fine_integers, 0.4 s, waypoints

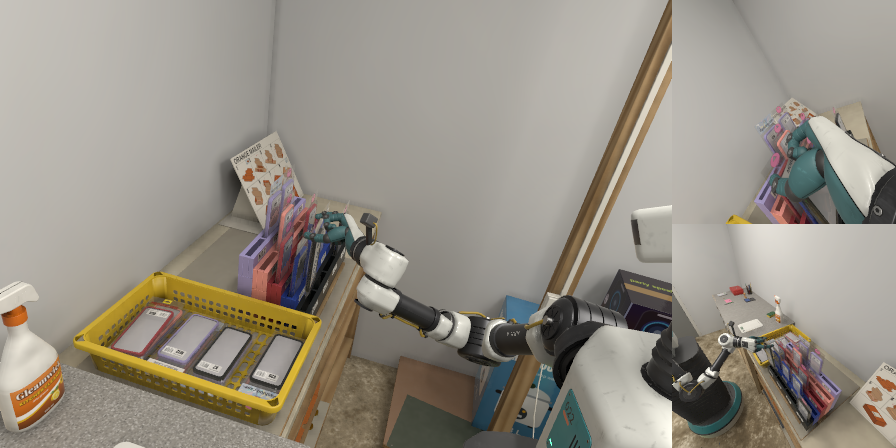R 520 -489 1158, 95 -13 -27, -7 -97 23, 40, tips 14 19 123, 21 42 63, 4 105 126, -10 38 59, -21 38 54. Base. Camera 368 437 1650, 9 -89 -45, -98 -17 13
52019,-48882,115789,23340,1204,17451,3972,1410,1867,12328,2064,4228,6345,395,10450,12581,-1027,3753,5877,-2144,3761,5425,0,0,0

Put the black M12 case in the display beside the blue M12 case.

52228,-50064,115589,22905,762,17494,2494,1389,2769,12224,2036,4097,6464,403,9610,12708,-1019,3778,5909,-2058,3743,5443,-55,-50,3
